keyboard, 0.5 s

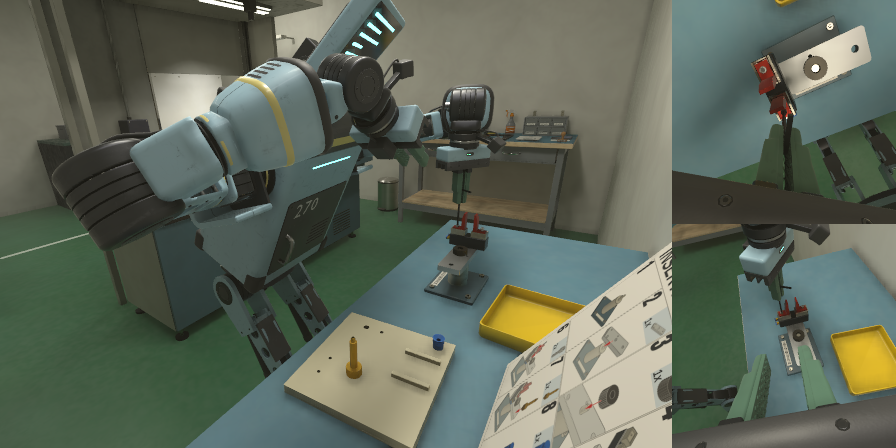R 134 108 621, 55 61 57, 75 -7 -65, 28. L 285 235 790, 0 100 1, -96 1 -28, 4. Base. Camera 434, -1 34 94, 100 4 0

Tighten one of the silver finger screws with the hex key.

L> a1 q12
